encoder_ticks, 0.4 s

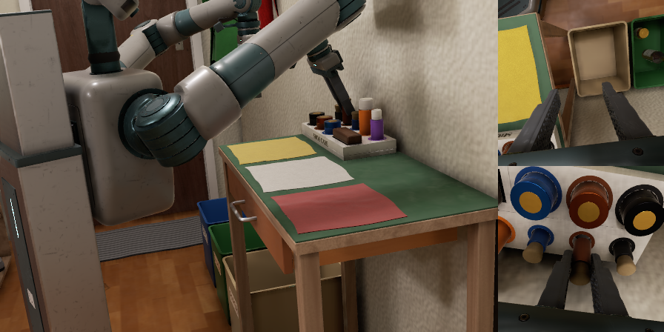R joints 119 8 -112 83 -84 78 -87, 711 -8 858, 38 -15 -91, 36 93 0, 25. L joints 111 42 -87 101 109 -103 41, 571 232 907, 0 0 -100, 36 93 0, 60. Torso joints 441. Base. Camera -380 -1206 1176, 51 81 -27, 83 -55 -9
3398,2134,777,2997,1093,2937,1061,25,3313,2529,1057,3201,3290,873,2510,60,441,0,0,2048

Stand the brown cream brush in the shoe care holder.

3397,2137,776,2999,1092,2936,1061,17,3313,2529,1057,3201,3290,873,2510,60,441,0,0,2048
